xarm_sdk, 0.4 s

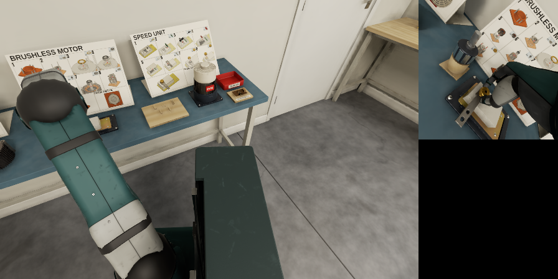R 470 -550 63, 1 -1 -100, 58 -81 2, 8, tips 11 31 125, 20 63 125, 7 45 69. Base. Head -92 48. Camera -63 94 641, -2 -67 -74, -100 4 0
arm.set_servo_cartesian([469.9, -550.2, 62.9, 179.0, 0.0, 35.4])
arm.set_gripper_position(71)
arm.move_thumb(10.5, 30.7, 124.8)
arm.move_index(20.1, 62.7, 125.5)
arm.move_middle(6.6, 44.8, 68.9)
base.move(0.0, 0.0, 0.0)
head.move(-92.1, 47.9)

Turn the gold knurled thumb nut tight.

arm.set_servo_cartesian([470.0, -549.2, 62.8, 179.1, 0.0, 35.4])
arm.set_gripper_position(74)
arm.move_thumb(16.7, 27.9, 124.5)
arm.move_index(15.0, 66.2, 125.8)
arm.move_middle(6.5, 44.8, 68.5)
head.move(-92.0, 48.0)
